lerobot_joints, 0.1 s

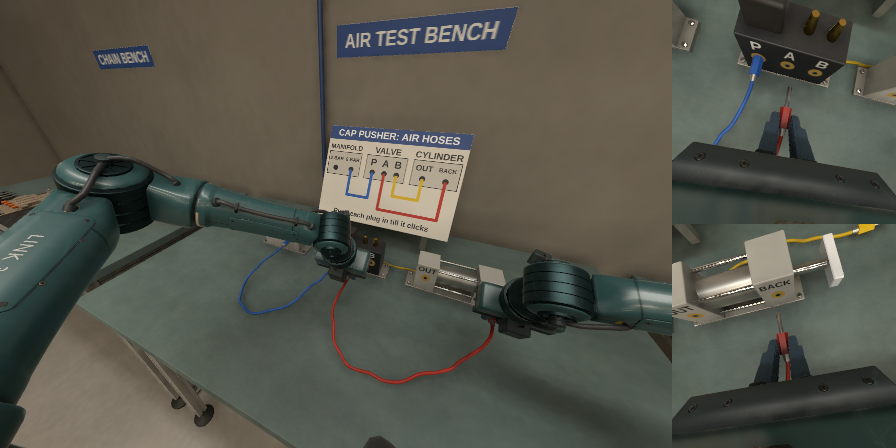R joints 104 59 -115 127 -124 73 -90, 457 -256 73, 48 -14 -86, -26 -96 1, 14. L joints 103 24 -113 102 68 -59 74, 530 48 75, 48 -11 -87, -24 -97 -1, 14. Torso joints 372. Base. Camera 118 14 472, 84 14 -52, 16 -99 0
{"right_j1.pos": 103.7, "right_j2.pos": 59.0, "right_j3.pos": -115.1, "right_j4.pos": 126.8, "right_j5.pos": -123.7, "right_j6.pos": 73.5, "right_j7.pos": -89.5, "right_grip.pos": 13, "left_j1.pos": 103.1, "left_j2.pos": 24.0, "left_j3.pos": -113.2, "left_j4.pos": 102.2, "left_j5.pos": 68.4, "left_j6.pos": -59.0, "left_j7.pos": 73.7, "left_grip.pos": 13, "t1.pos": 371.7, "forward.pos": 0.0, "left.pos": 0.0, "turn_left.pos": 0.0}

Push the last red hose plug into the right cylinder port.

{"right_j1.pos": 101.6, "right_j2.pos": 58.4, "right_j3.pos": -115.9, "right_j4.pos": 124.6, "right_j5.pos": -126.0, "right_j6.pos": 71.2, "right_j7.pos": -89.8, "right_grip.pos": 0, "left_j1.pos": 101.1, "left_j2.pos": 22.3, "left_j3.pos": -114.6, "left_j4.pos": 98.9, "left_j5.pos": 66.9, "left_j6.pos": -56.2, "left_j7.pos": 73.0, "left_grip.pos": 0, "t1.pos": 373.3, "forward.pos": 0.0, "left.pos": 0.0, "turn_left.pos": 0.0}
